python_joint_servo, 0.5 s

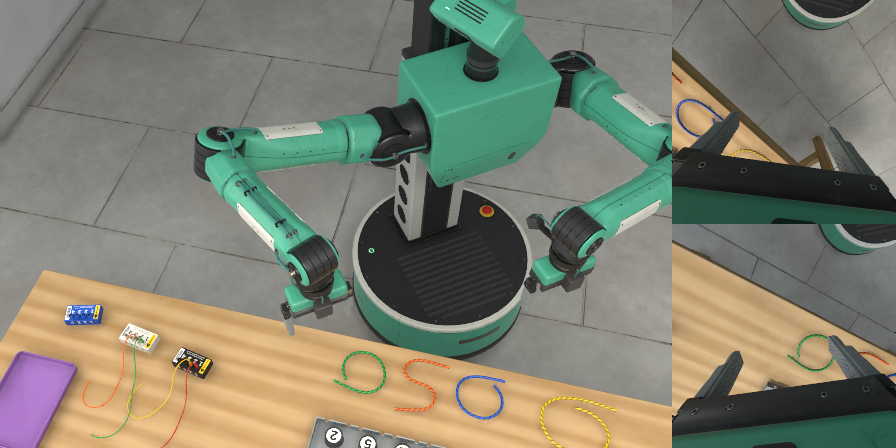R joints 2 107 10 103 109 -97 15, 446 -553 129, 0 0 -100, -1 100 0, 110. L joints 103 3 -81 75 -79 101 -103, 574 -103 137, 0 -3 -100, -3 100 -3, 110. Torso joints 409. Camera 1147 -746 1402, -57 19 -80, 36 93 -3
right.servo_j([0.036, 1.861, 0.170, 1.805, 1.905, -1.696, 0.262])
right.gripper.move(0.110)
left.servo_j([1.798, 0.044, -1.405, 1.316, -1.386, 1.767, -1.794])
left.gripper.move(0.110)
torso.move(0.409)

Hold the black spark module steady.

right.servo_j([0.146, 1.809, 0.096, 1.757, 1.847, -1.762, 0.105])
right.gripper.move(0.101)
left.servo_j([1.755, 0.024, -1.361, 1.360, -1.391, 1.601, -1.488])
left.gripper.move(0.103)
torso.move(0.407)
